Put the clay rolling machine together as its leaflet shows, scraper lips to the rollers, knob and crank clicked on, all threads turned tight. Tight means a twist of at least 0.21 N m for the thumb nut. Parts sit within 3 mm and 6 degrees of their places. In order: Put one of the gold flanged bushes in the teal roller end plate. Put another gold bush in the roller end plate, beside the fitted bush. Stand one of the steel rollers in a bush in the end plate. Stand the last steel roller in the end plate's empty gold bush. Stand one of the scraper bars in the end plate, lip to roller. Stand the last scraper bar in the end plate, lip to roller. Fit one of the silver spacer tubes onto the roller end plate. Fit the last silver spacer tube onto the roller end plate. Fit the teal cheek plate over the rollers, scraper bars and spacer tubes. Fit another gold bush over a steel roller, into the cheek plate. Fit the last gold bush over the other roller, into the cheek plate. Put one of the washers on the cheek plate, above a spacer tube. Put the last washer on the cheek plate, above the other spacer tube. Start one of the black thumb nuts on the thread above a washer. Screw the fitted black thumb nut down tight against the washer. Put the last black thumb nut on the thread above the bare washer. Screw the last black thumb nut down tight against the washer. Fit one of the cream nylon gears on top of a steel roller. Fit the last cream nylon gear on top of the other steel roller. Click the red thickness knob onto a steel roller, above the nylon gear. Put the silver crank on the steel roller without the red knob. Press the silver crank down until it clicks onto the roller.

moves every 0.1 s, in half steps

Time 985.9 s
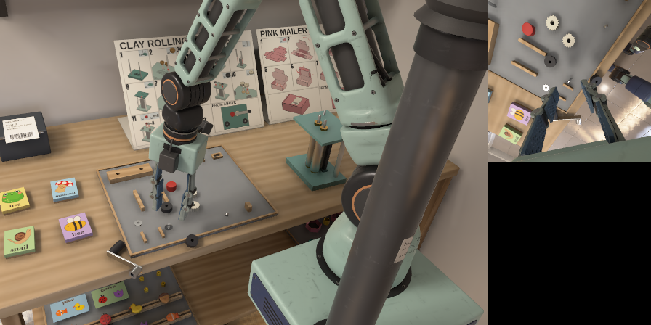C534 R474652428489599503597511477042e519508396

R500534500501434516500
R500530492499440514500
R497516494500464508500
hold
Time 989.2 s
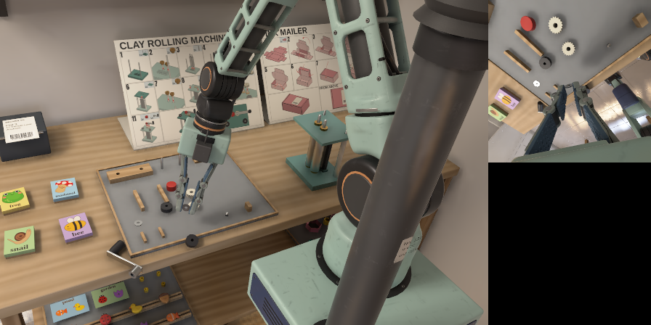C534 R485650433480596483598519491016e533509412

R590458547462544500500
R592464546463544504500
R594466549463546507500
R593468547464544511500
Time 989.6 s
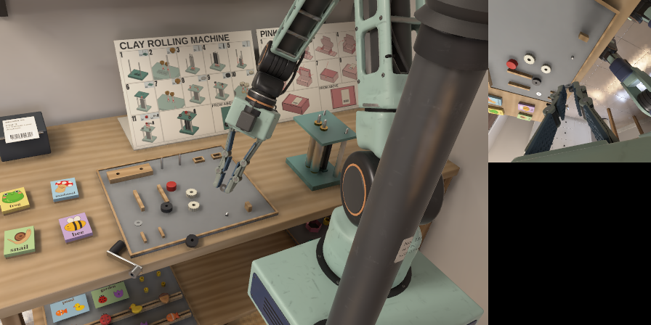C534 R505642443467588466588515454016e548509417

R593470547464544514500
R592472546467544517500
R593472547467546520500e581530537
R592472549469546523500
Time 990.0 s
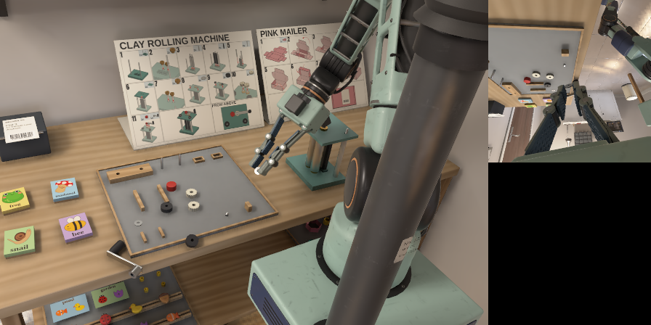C534 R524636453443573461565511425016e563514425

R590472550472546526500
R587472550475544529500
R589472551479544530500
R590474553480546532500
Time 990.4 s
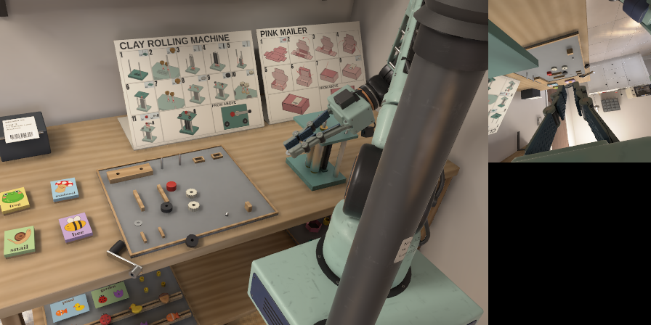C534 R543629464419552473535507407016e580522430

R590474553483546535500
R590474556487546536500
R590476559490546536500
R590478559493546537500
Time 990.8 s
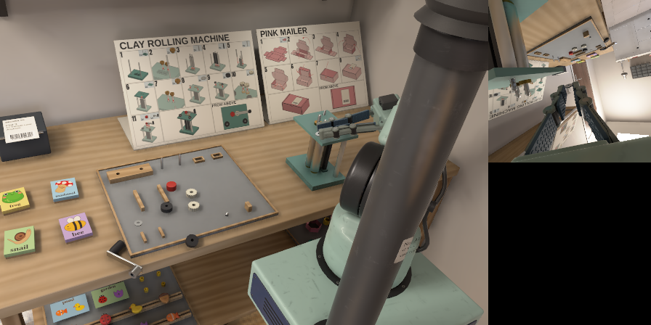C534 R562624475404527499501502400016e598533431

R591480560497546538500
R586488557500544535500
R576500550502538531500
R550518533503528521500
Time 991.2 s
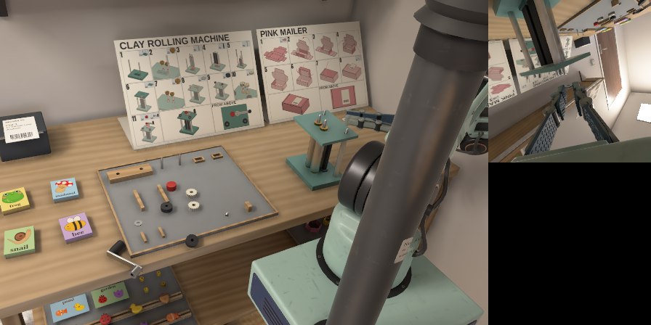C534 R578622486403506525475499403016e613545429

R523530516502516511500
R507524507
hold
hold
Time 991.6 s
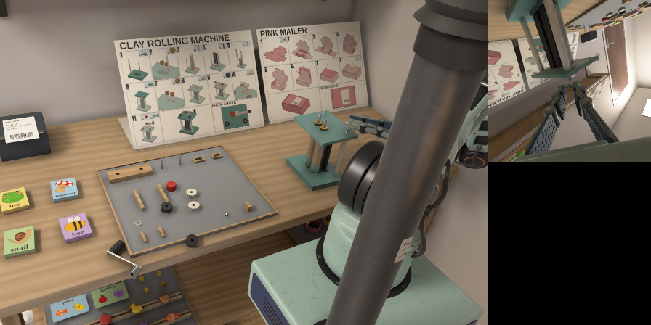C534 R581626488405501532468499405016e617551429

hold
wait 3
R499502496
R499504490
R499504490
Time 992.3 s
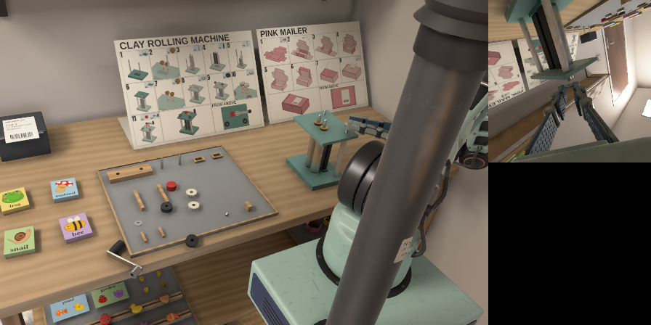C534 R581627487405501532468499405016e617551429

R499504496
R499506499
R500508500
R500508500
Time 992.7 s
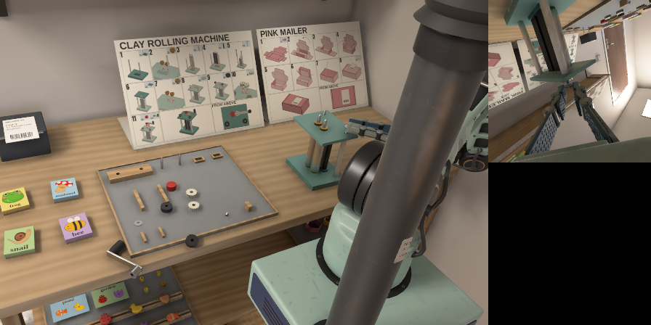C534 R581628486405501532468499405016e617552429

R500506500
R500506500
R500506500
R500504500
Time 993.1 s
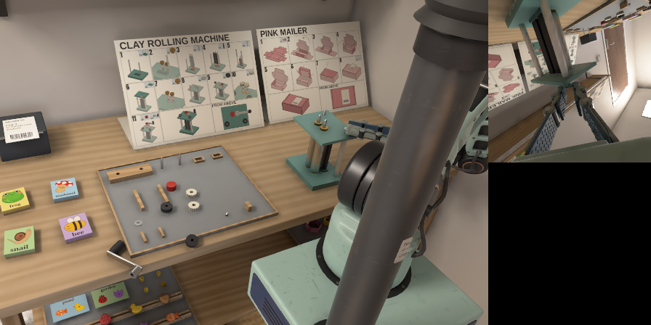C534 R581629486405501532468499405016e617553430

R500502500
hold
hold
R500500500500500500510
hold
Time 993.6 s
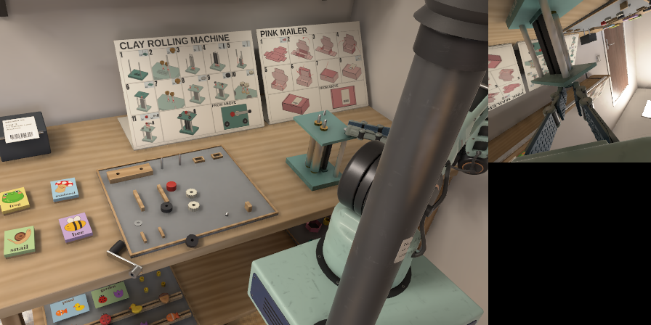C534 R581629486405501532468499405017e617553430

hold
hold
hold
hold
R497480500
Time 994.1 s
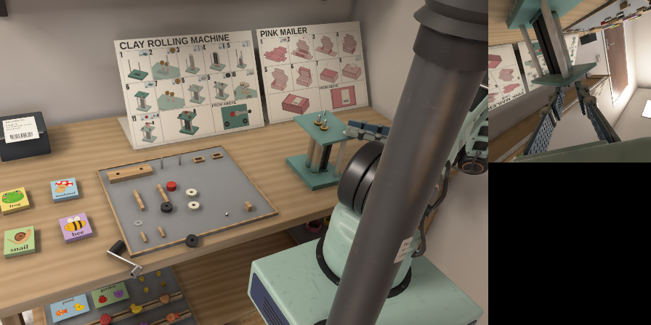C534 R581629486405501532468499405026e617553430

R490462495499498499500
R468466483499494496500
R443482474499492496500
R422496466499490496500
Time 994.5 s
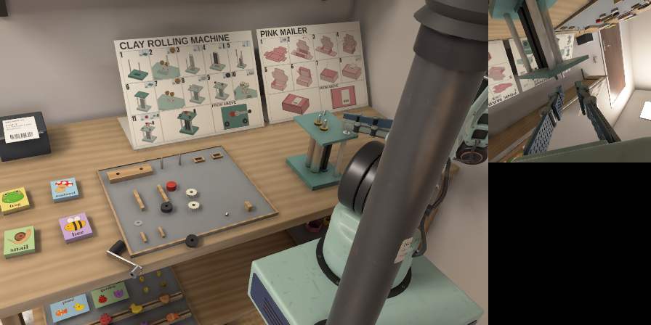C534 R574623483404503529471499404026e613544428

R408504460499488493500
R405510457499488493500
R405512457499488493500
R405514457497488491500
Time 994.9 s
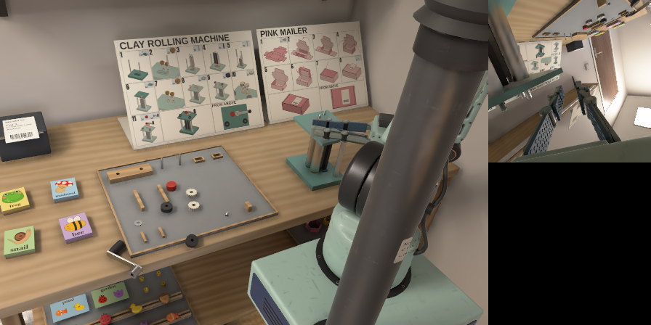C534 R554625474403508521479499402026e605537430

R404516455497486491500
R404518455499486493500
R407520458500488492500
R405522457500488492500
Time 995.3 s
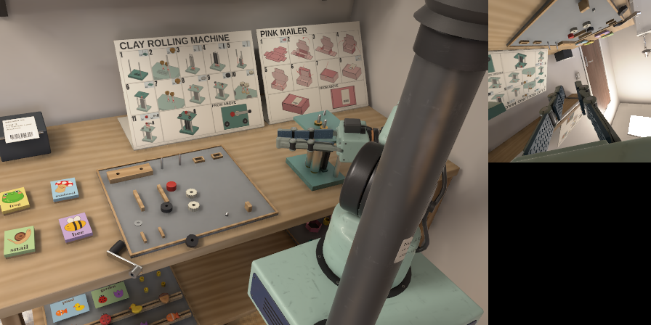C534 R533629465402514512488500401026e597534433

R405524457499488490500
R407524458497486491500
R407524458499488493500
R407528458500488492500
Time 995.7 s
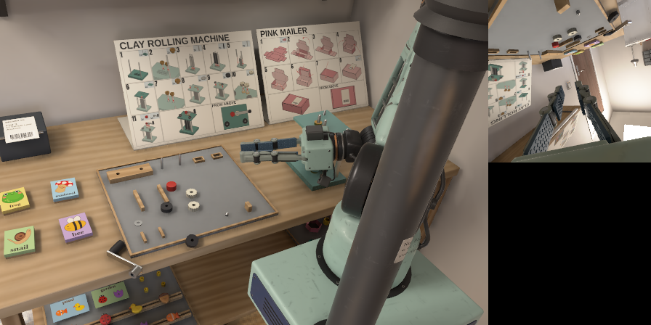C534 R512634456402519503497499400026e588534437

R408528457500488492500
R407528458500488492500
R410530458500488492500
R411534460500488492500
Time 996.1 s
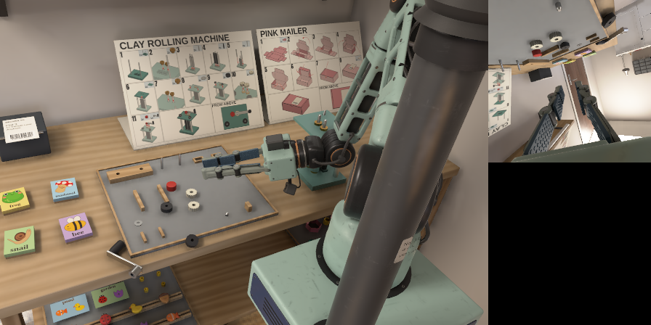C534 R492640447403525494506500400026e577536443

R411536460500490492500
R411538460502490490500
R412542461502488490500
R416550463502488493500
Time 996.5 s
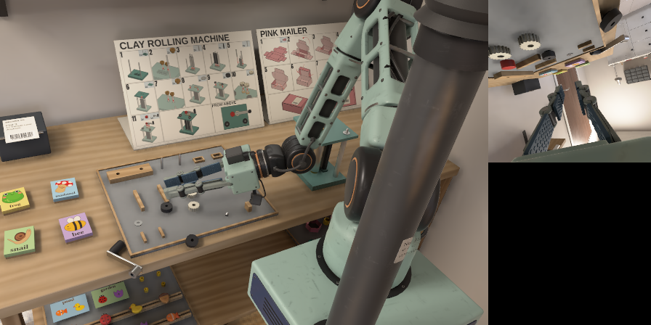C534 R472649438406531485515500401026e564543449

R423556467502490493500e444550528
R443556477502492493500e455548522
R464552485502494493500
R483532494
